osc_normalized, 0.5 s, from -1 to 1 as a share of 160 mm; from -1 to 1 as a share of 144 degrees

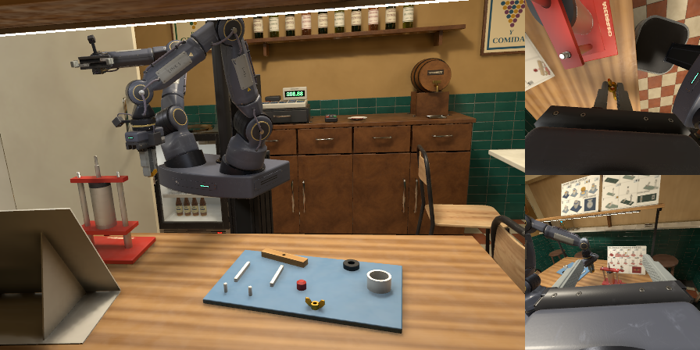R 271 -355 559, 70 71 -7, 71 -71 -3, 110. L 433 90 234, 0 1 -100, -99 -14 0, 15. Base. Camera 1171 990 491, -80 -55 -25, -55 83 -5

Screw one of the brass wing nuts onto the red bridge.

[0.000, -0.002, -0.001, 0.000, 0.000, 0.000, -1.00, 0.222, -0.668, 0.248, 0.000, 0.000, 0.010, 1.00, 0.000, 0.000, 0.000]
